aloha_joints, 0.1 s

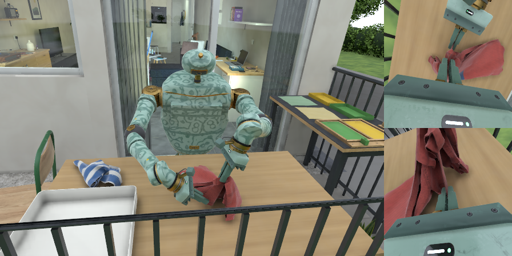R joints 90 13 -71 47 -83 77 -92, 682 10 838, 0 82 -58, 100 0 0, 3. L joints 101 9 -55 51 118 -121 0, 685 66 945, 6 -34 -94, -98 -18 0, 6. Torso joints 177. Base. Camera 1360 -95 1461, -90 6 -43, 4 100 4
[1.771, 0.161, -0.952, 0.893, 2.064, -2.115, 0.004, 0.05, 1.566, 0.230, -1.235, 0.822, -1.455, 1.336, -1.614, 0.03, 0.177, 0.000, 0.000, 0.000]

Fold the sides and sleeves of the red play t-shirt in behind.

[1.778, 0.163, -0.952, 0.892, 2.071, -2.123, 0.009, 0.06, 1.565, 0.230, -1.236, 0.821, -1.457, 1.336, -1.614, 0.05, 0.177, 0.000, 0.000, 0.000]
